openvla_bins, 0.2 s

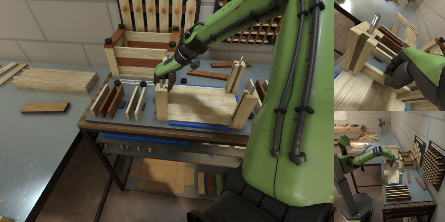R -6 -86 634, 2 67 74, -99 -9 11, 5, tips 14 37 125, 23 57 125, 6 58 125, -10 43 56. Base. Head -35 47. Camera 1333, 0 -68 -73

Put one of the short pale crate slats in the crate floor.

128 133 133 128 128 128 0 128 128 128 128 128 128 128 128 128 128 128 128 128 128 128 128 128
